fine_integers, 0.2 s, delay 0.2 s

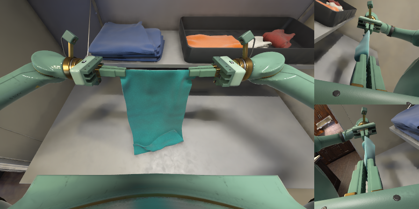R 414 -109 330, 1 100 -6, 97 -2 -25, 6. L 416 109 328, -1 -100 -8, -96 -1 26, 4. Base. Head 0 56. Camera 136 0 564, 56 0 -83, 0 -100 0
41439,-10854,33049,-13749,-10544,-9970,554,41573,10875,32786,13790,-10644,9722,437,0,0,0,19,9794

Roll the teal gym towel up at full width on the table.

41424,-10885,33189,-13768,-10505,-9949,694,41525,10975,33040,13801,-10586,9667,0,-2,0,0,40,9794
